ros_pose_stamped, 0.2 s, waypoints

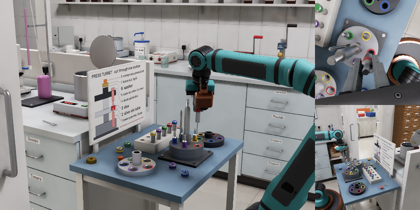R 387 -30 1025, 19 -19 -96, -70 -71 0, 18. Camera -548 1196 1442, 67 -70 -26, -72 -69 1
pose: {position: {x: 0.3871, y: -0.0301, z: 1.0250}, orientation: {x: 0.917, y: -0.375, z: 0.122, w: 0.051}}
gripper: {position: 0.0181}

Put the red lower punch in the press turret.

pose: {position: {x: 0.3816, y: -0.0277, z: 0.9608}, orientation: {x: 0.910, y: -0.393, z: 0.118, w: 0.052}}
gripper: {position: 0.0001}
